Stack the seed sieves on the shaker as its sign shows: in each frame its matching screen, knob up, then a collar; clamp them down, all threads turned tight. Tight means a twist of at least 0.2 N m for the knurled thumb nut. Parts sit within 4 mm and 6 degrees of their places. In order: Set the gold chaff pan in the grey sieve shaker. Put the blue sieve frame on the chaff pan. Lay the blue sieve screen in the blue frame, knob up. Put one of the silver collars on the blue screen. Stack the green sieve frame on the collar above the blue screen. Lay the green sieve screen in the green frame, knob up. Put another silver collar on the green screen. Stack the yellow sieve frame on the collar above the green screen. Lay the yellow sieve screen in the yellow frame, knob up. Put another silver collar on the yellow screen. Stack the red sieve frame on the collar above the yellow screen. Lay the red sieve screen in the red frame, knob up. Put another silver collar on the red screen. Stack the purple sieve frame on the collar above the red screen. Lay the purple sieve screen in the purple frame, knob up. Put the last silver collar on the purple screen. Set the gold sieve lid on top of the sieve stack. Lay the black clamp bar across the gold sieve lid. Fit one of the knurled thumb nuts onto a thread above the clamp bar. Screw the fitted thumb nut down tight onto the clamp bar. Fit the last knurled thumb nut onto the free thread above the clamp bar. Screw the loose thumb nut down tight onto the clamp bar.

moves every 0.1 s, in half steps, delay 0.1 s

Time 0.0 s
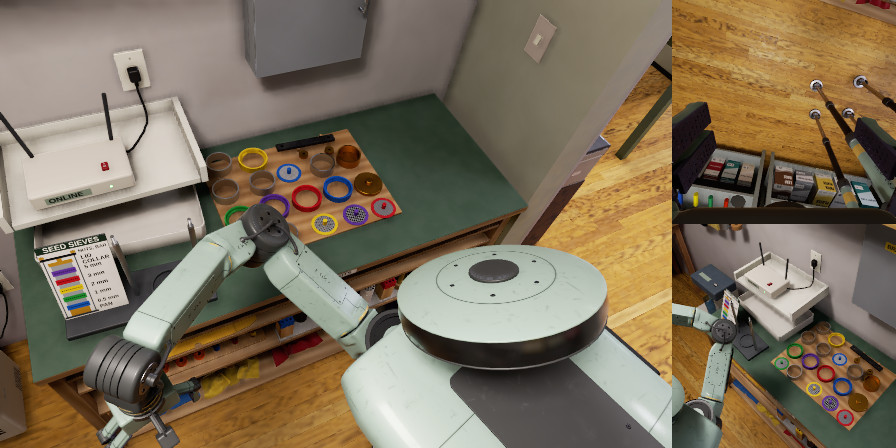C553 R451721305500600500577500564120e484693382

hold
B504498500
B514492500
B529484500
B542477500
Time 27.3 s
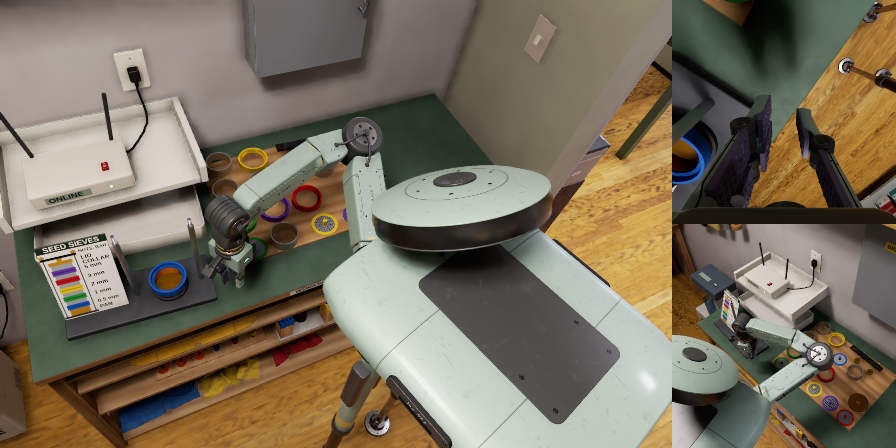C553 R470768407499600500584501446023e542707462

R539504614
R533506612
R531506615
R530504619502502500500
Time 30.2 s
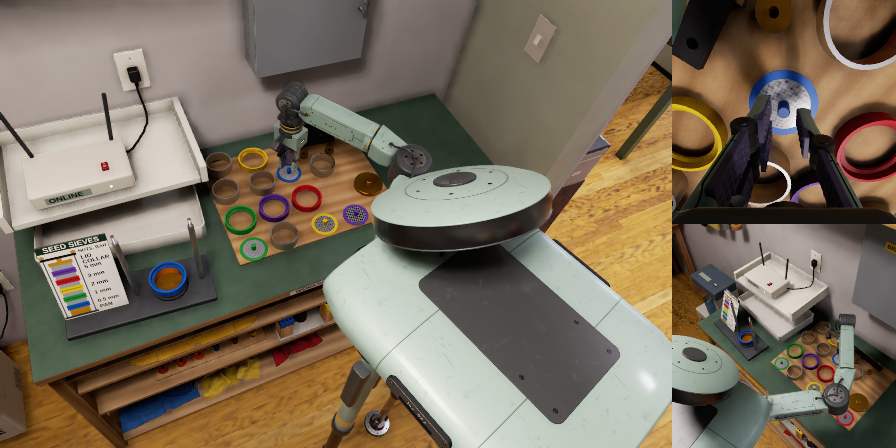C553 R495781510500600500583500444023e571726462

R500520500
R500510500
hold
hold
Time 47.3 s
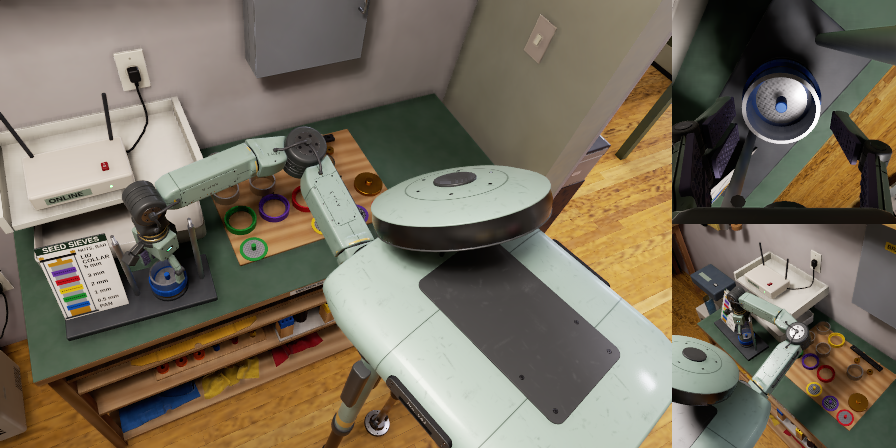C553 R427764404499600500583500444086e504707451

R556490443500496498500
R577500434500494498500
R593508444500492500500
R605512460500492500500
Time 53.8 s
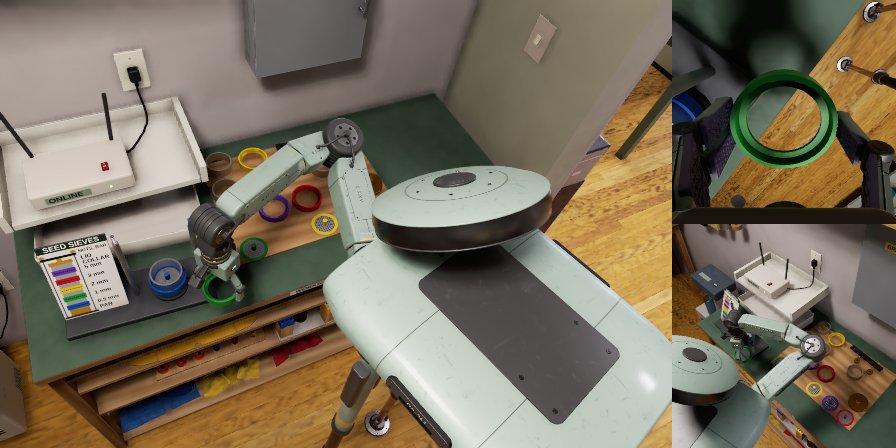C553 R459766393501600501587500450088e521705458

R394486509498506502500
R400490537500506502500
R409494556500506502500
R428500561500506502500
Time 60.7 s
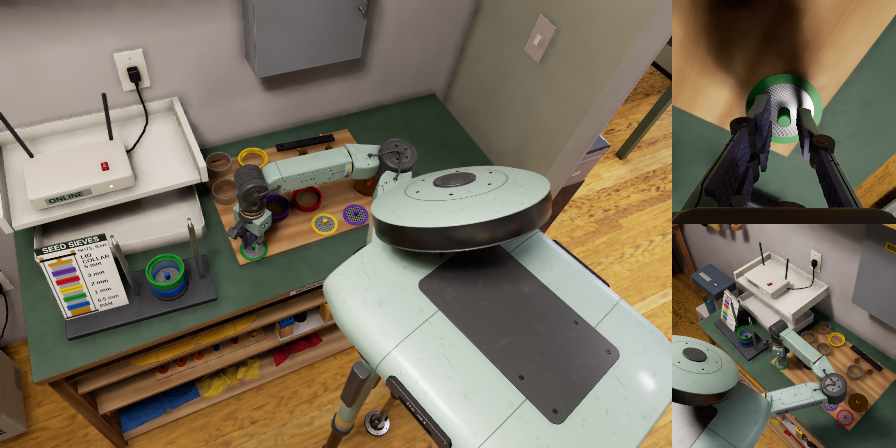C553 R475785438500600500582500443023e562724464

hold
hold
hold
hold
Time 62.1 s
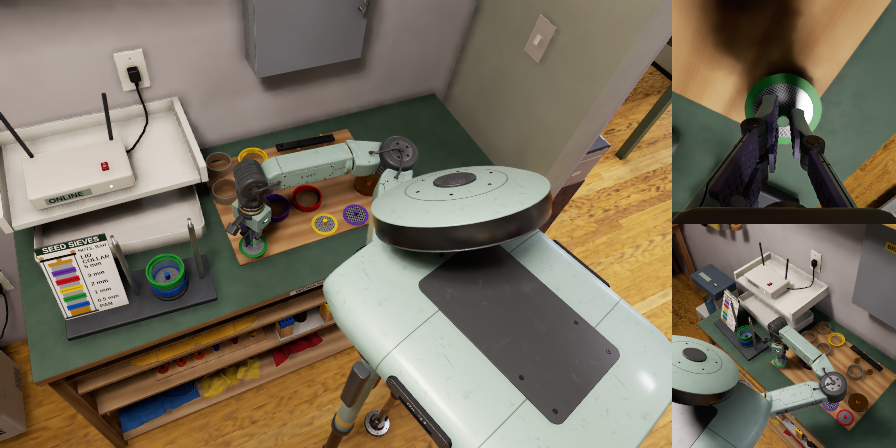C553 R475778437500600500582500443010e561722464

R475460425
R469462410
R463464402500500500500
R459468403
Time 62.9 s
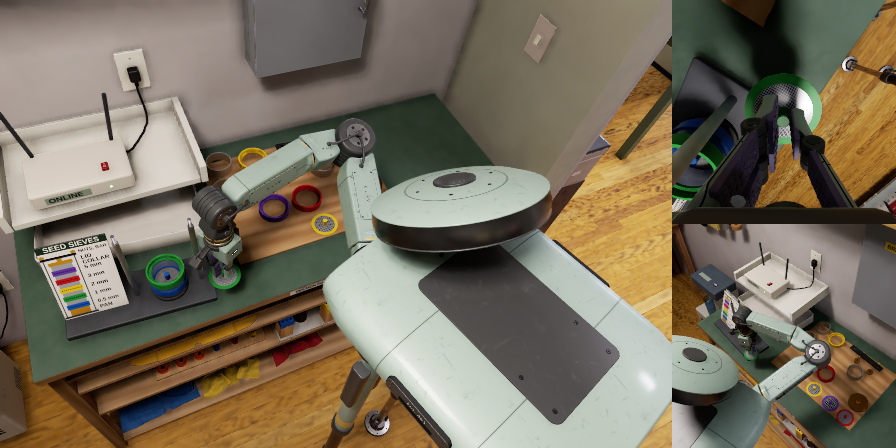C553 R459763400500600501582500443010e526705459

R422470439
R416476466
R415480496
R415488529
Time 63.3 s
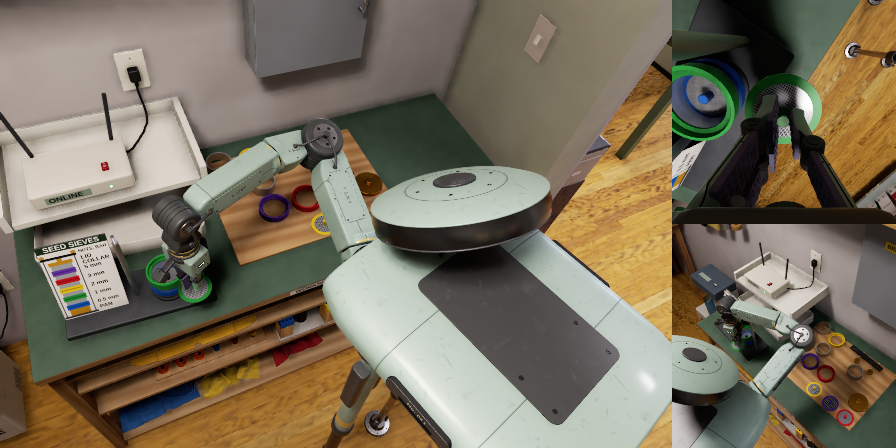C553 R442757392501600500582499443010e509702452

R420494550
R434500558
R450504556
R470510541
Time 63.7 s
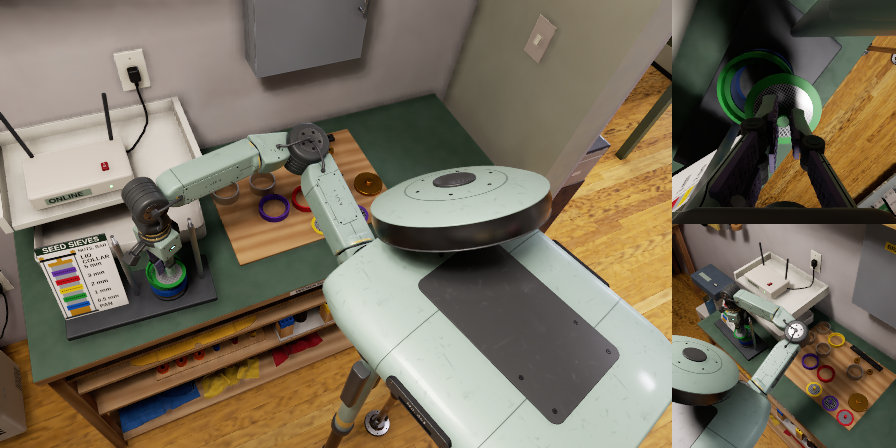C553 R428757402501600500582499443010e504704450

R482514527
R492510513
hold
hold
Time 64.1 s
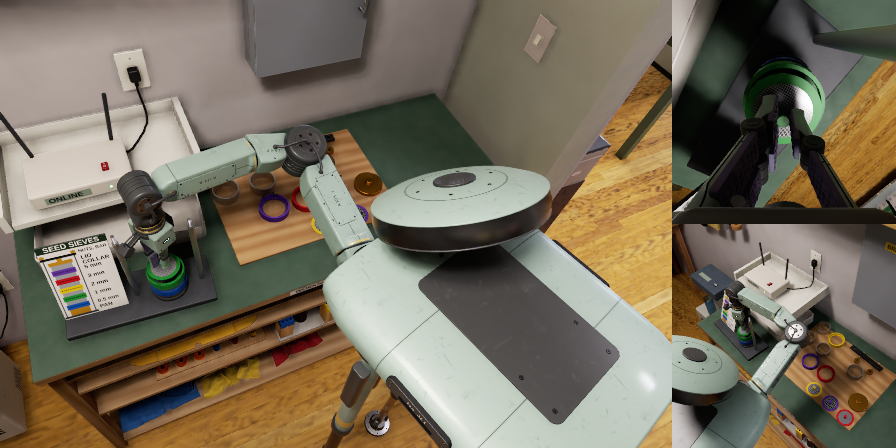C553 R425759405500600500582500443010e503706450

hold
R502508500
R502516498
R502522498
R500522500
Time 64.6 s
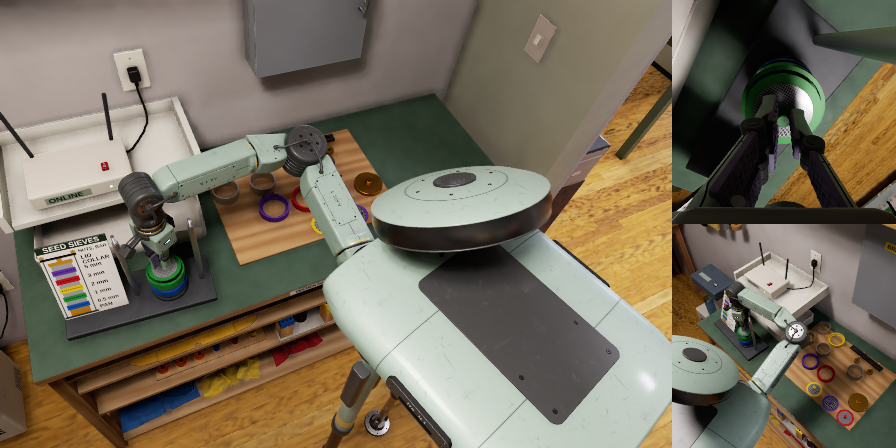C553 R426761405500600500582500443010e503707451

R500518500
R500512500
R500506500
R500502500
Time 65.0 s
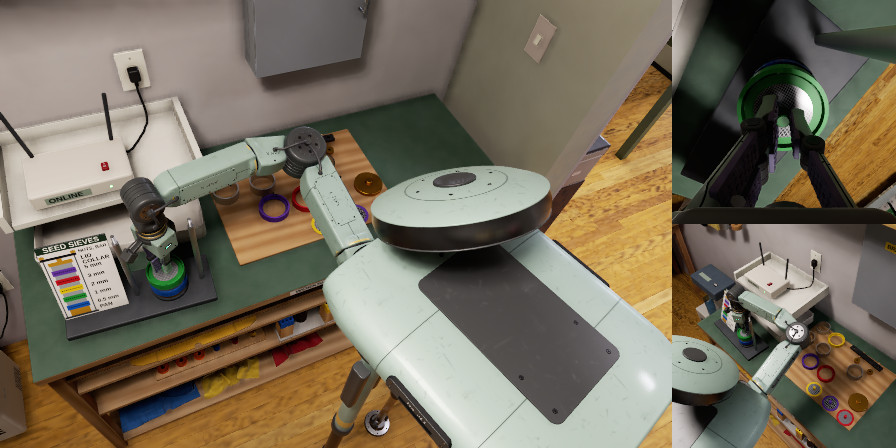C553 R426764405500600500582500443010e503708451

hold
hold
R500502500500500500516
hold
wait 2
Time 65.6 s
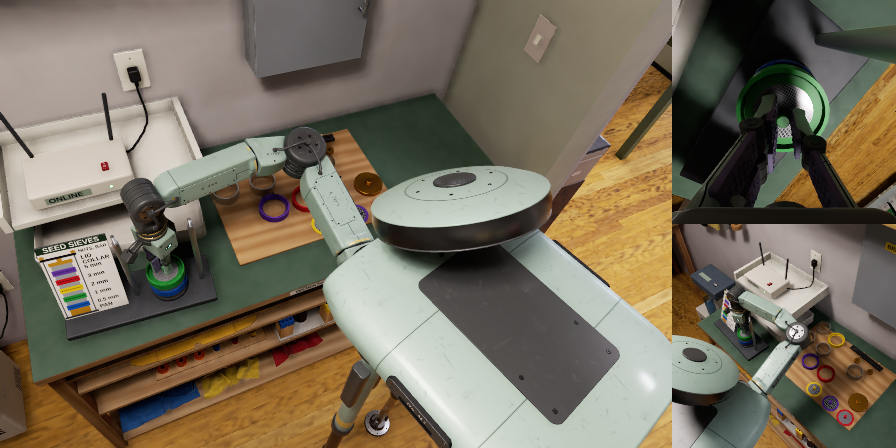C553 R426764405500600500582500443015e503708451

hold
hold
R500490500
R500474500
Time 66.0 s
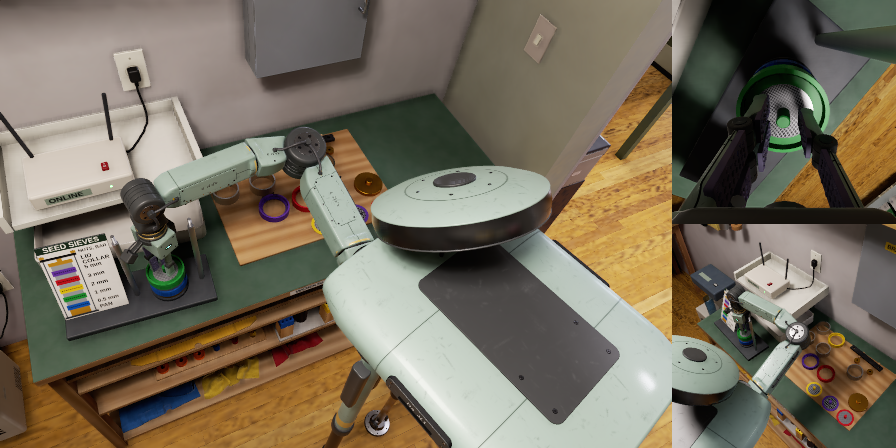C553 R426764405500600500582500443026e503708451

R502462498
R505458493500498500500
R517464479500498500540
R535476461500496500540
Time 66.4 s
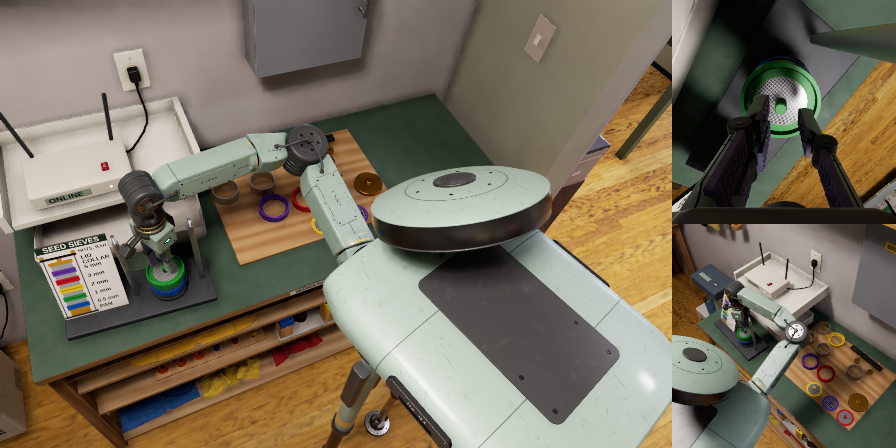C553 R426757404500600500583500444026e504705450

R556492443500496500540
R578504436500494500540
R593510448500494500540e537500519
R605514468500494498539
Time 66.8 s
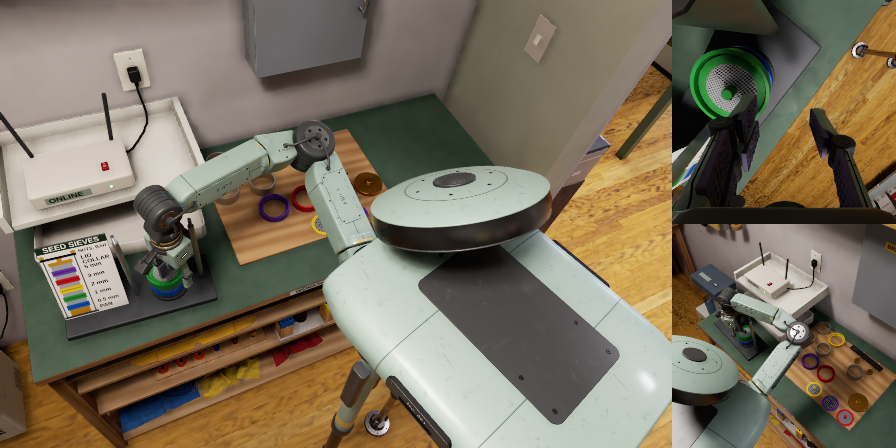C553 R439756393499600501585501447053e507702451

R605518497500494498500
R601520524498494498500
R587520554498494498500
R570520581500494498500
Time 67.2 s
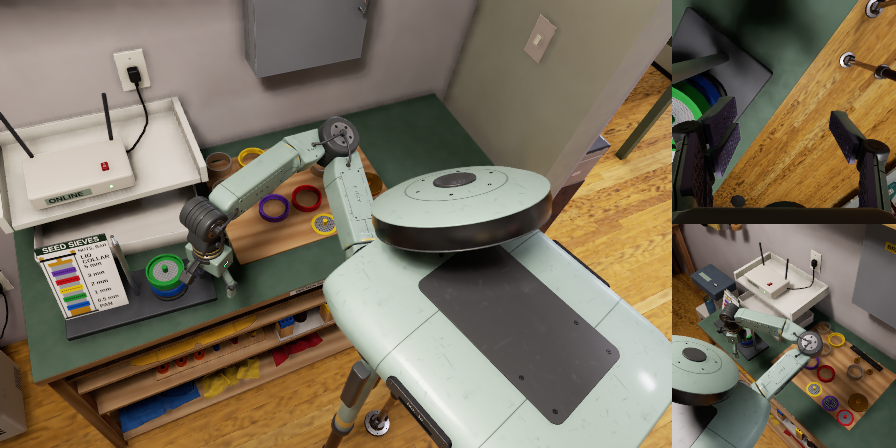C553 R460759394499600500587501450087e521704457

R553520599500494498500
R538518608
R529518613500496498500
R521518616
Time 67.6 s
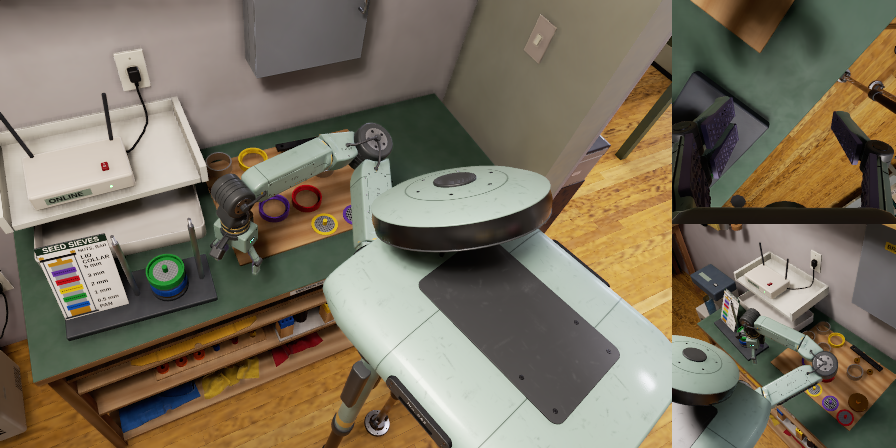C553 R470763414499600500589500453087e542712463

R515516613502496500500
R511516614502496500500
R509516616502496500500
R507516616502496500500
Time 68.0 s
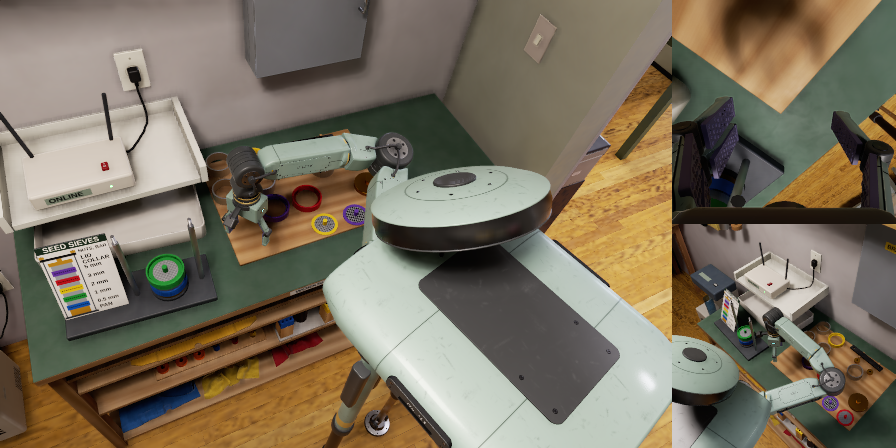C553 R473766437500600500590500456087e557719464

R507516616
R505516615502496500500
R505518615
R503518615502496500500
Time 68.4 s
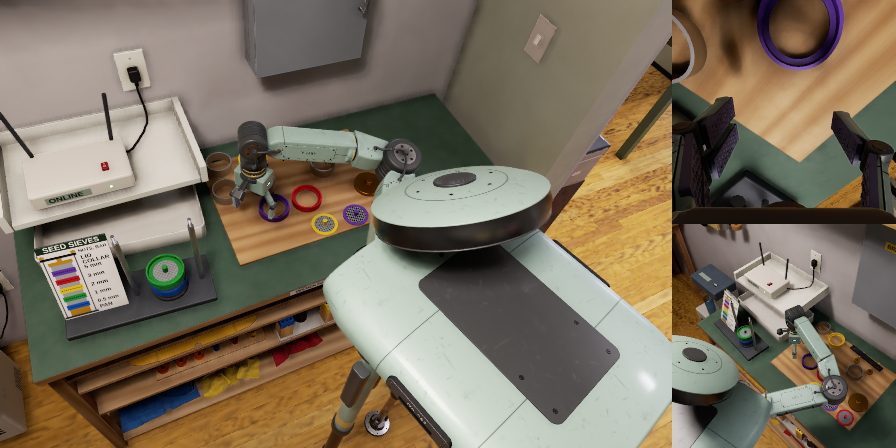C553 R475770463500600499591500459087e564724464

R504518613
R502518613502496500500
R503520603
R501522587
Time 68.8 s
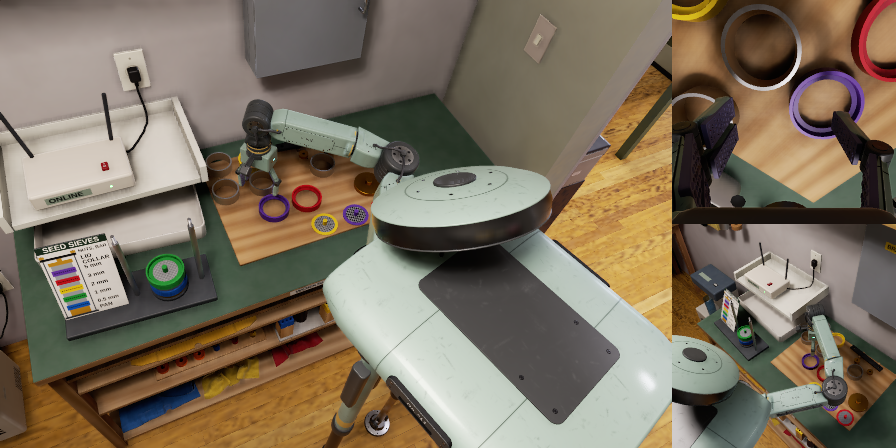C553 R476773483500600499592499461087e563726464

R499522565502498502500
R500522538
R499516518
R499508506502500500500
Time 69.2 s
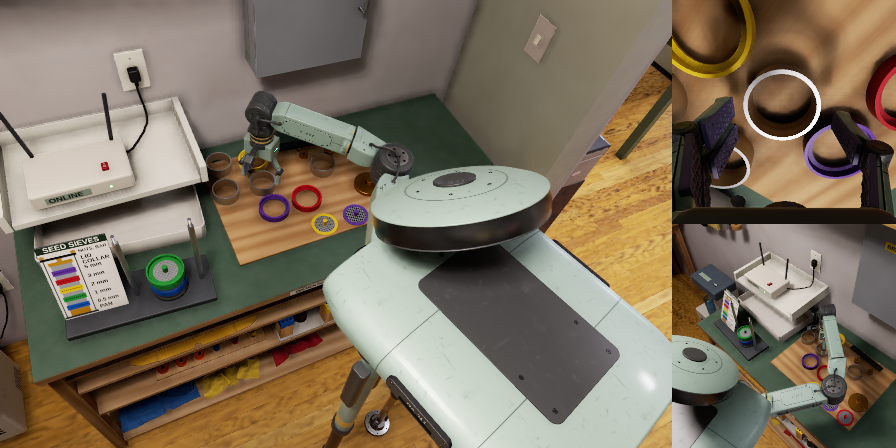C553 R476778495500600499592500462087e560728465

hold
hold
hold
hold
R498516500
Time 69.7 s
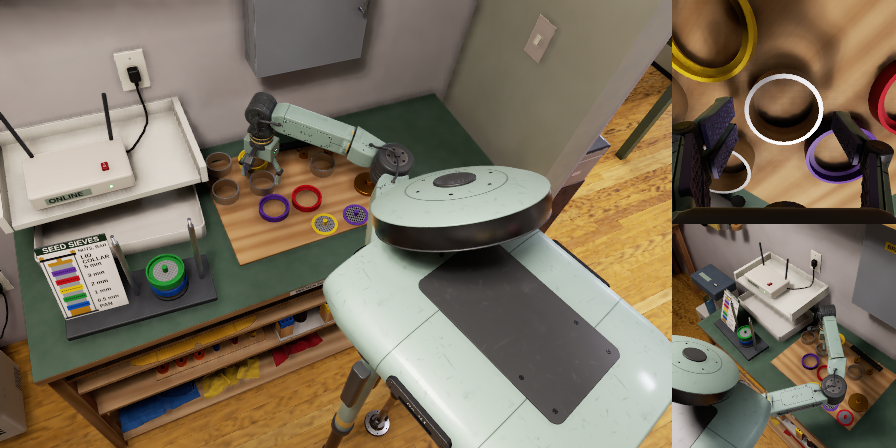C553 R476778495500600500592500462087e560729465

R498530500
R500536500
R500526502
R500514500
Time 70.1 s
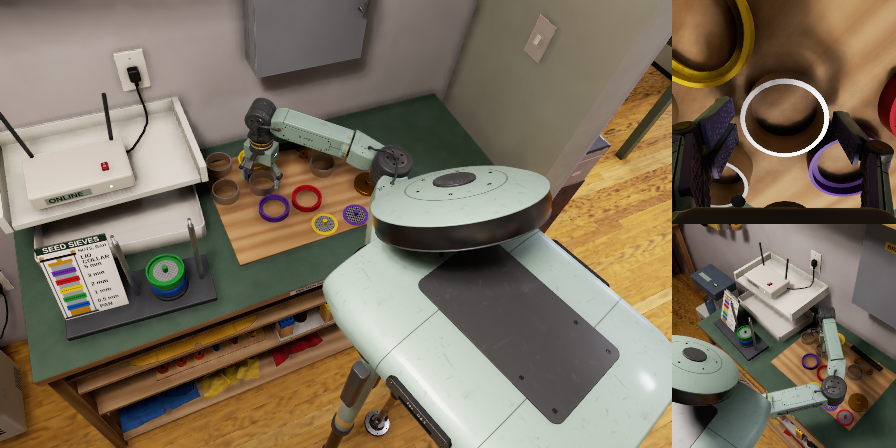C553 R476784495500600500592500462087e560731465

R500506500
hold
R500500500500500500483
R500500500
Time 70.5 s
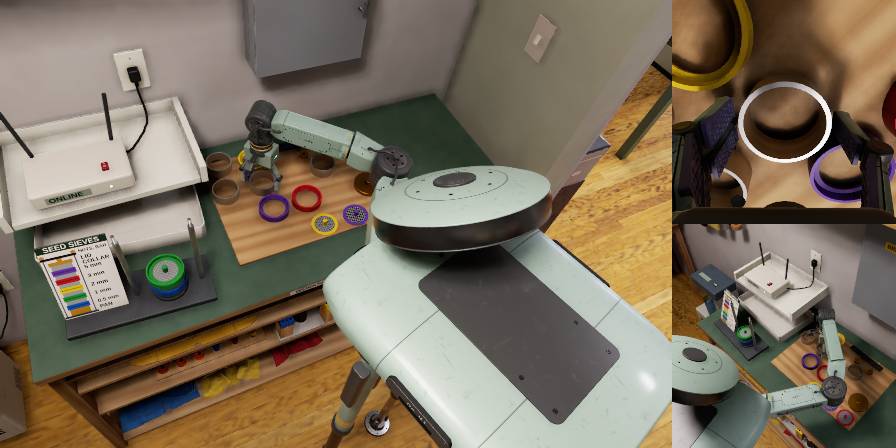C553 R476785495500600500592500462087e561732465

hold
hold
hold
hold
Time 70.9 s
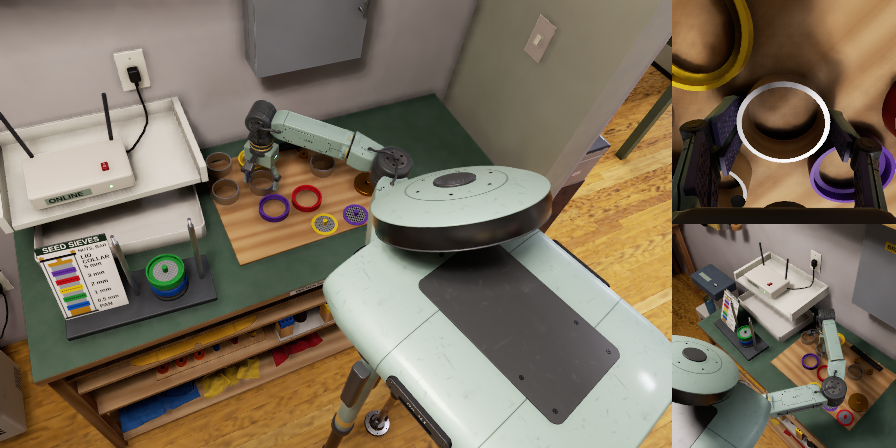C553 R476785495500600500592500462076e561732465

hold
hold
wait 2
R500486500
R500470498
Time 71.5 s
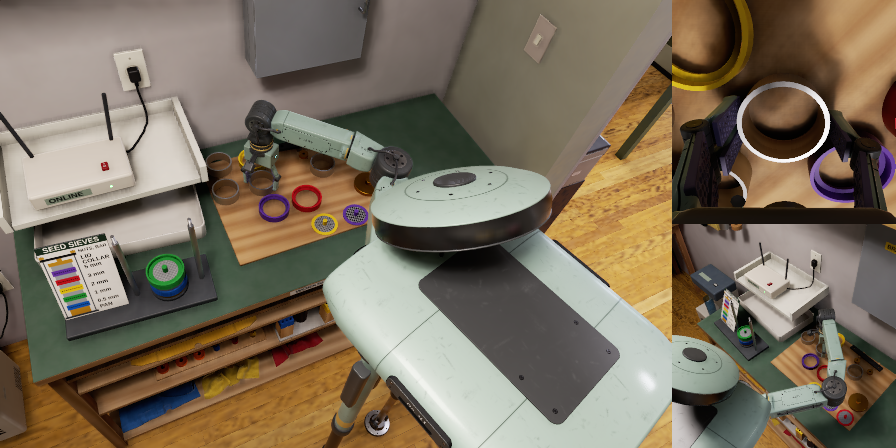C553 R476784495500600500592500462076e561731465

R501458490
R498458474
R498462446500502500500
R496470420
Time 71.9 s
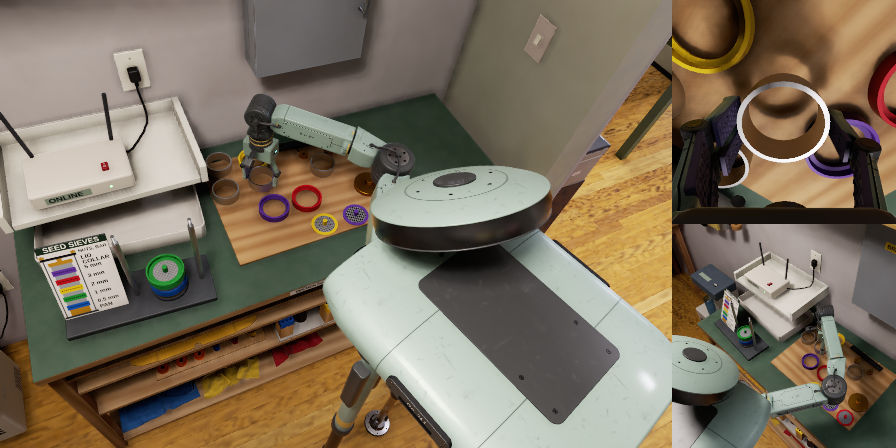C553 R475776490500600500592500461076e562727465

R496476404500504500500e512494498
R494478394
R494482390498504500500
R494484392
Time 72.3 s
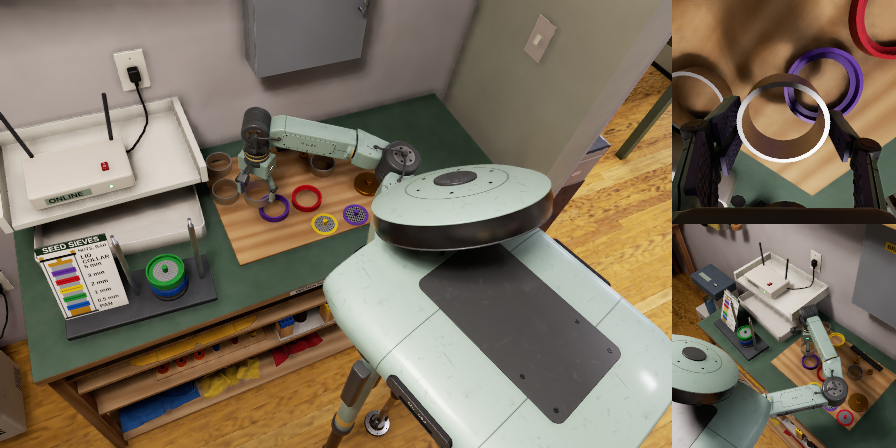C553 R475772472500600501592501460076e564726464

R492484390498504498500
R492484390
R492484388498504500500
R492484388498504500500
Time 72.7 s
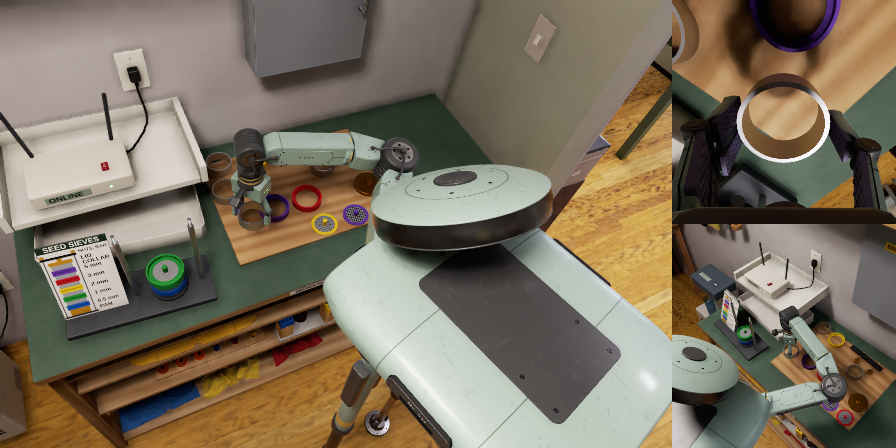C553 R473768446500600501590500457076e560722464

R490484390498504500500
R488484389
R484484389498504500500
R482484389
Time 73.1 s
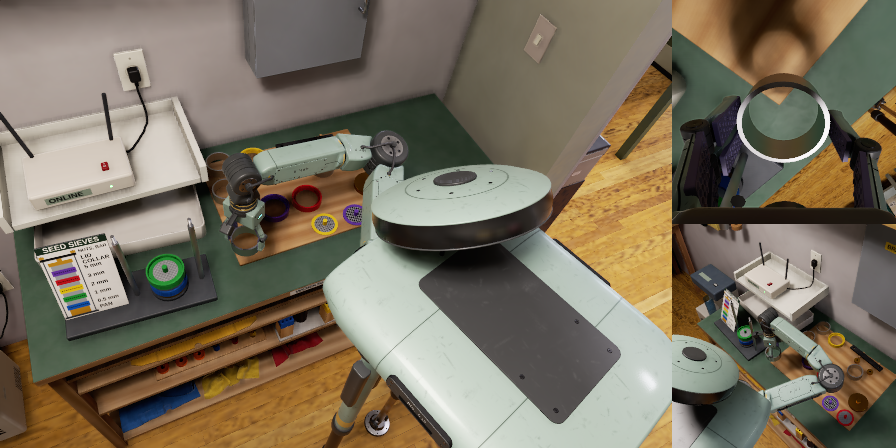C553 R471765424500600501589501455076e550716464

R476482392498504500500
R470482393498504500500
R459482401498506500500
R446480405498506500500
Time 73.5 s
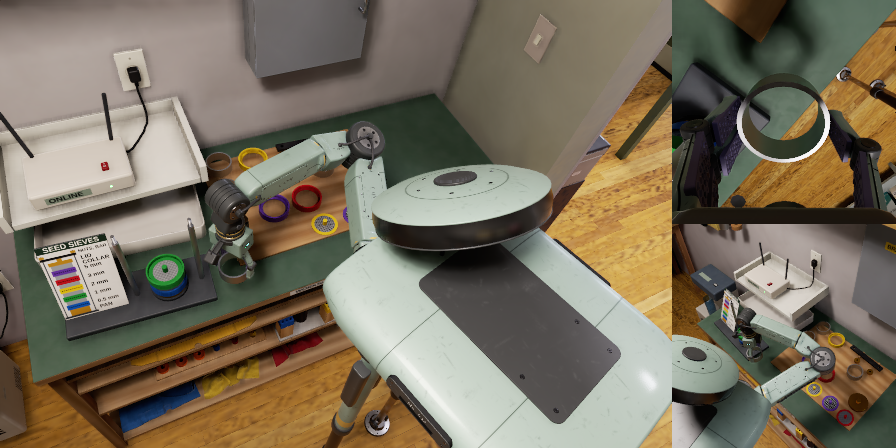C553 R466762405500600501588500452076e538711463

R428480426
R415480446500504500500
R404480478500506500500
R398480505498508502500
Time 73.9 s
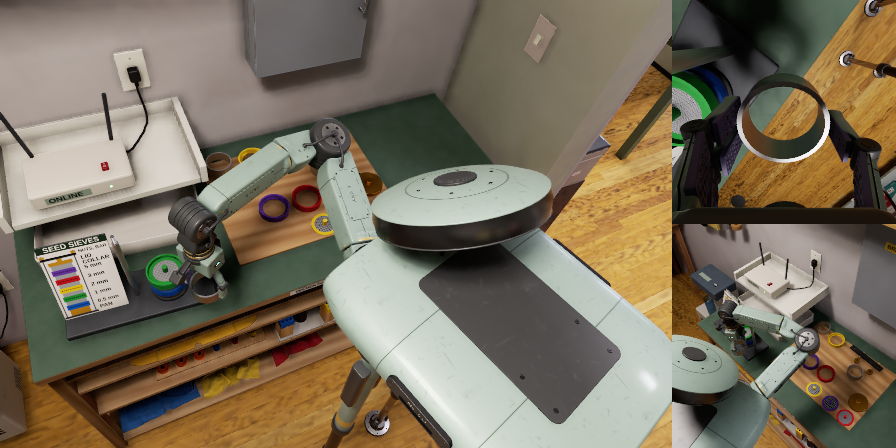C553 R449758391501600501586499449076e512703454

R402484535498506502500
R411486554500506502500
R428492561
R446496557502504502500
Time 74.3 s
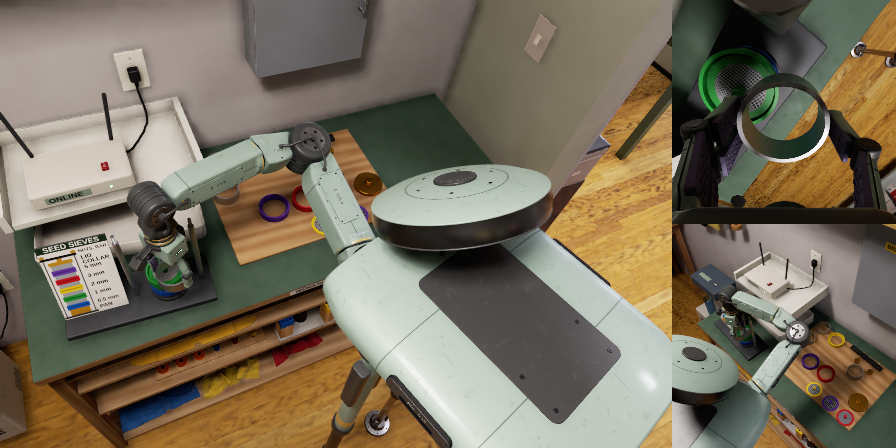C553 R432755397501600499584499445076e505704451

R464504544
R478508530500502502500
R490508516
hold
